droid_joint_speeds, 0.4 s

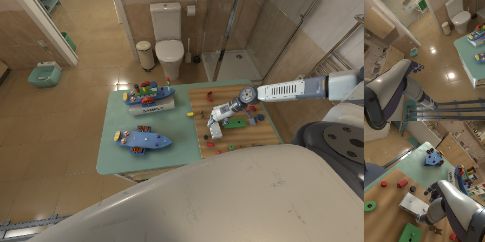R joints 71 80 -116 108 120 -29 -80, 356 -327 72, 0 -1 -100, 25 97 -1, 41, tips 15 8 124, 15 85 125, 6 44 74, -10 40 66, -21 39 60. L joints -49 78 99 113 94 -103 11, 338 506 532, 0 0 -100, -100 0 0, 96, tips 15 12 123, 21 -106 124, 4 -106 125, -13 -107 122, -28 -104 102. Torso joints 873. Base. Head -23 60. Camera 111 -26 707, 46 -19 -87, -39 -92 0

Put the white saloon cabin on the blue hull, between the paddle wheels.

[-0.05, -0.04, 0.00, -0.04, 0.05, 0.03, -0.06, 0.57, 0.000, 0.000, 0.000, 0.000, 0.000, 0.000, 0.000, 0.000, 0.000, 0.000, 0.000, 0.000, 0.000, 0.000, 0.000, 0.00, 0.00, 0.00, 0.00, 0.00, 0.00, 0.00, 0.00, 0.000, 0.000, 0.000, 0.000, 0.000, 0.000, 0.000, 0.000, 0.000, 0.000, 0.000, 0.000, 0.000, 0.000, 0.000, 0.000, 0.000, 0.000, 0.000, 0.00, 0.00]
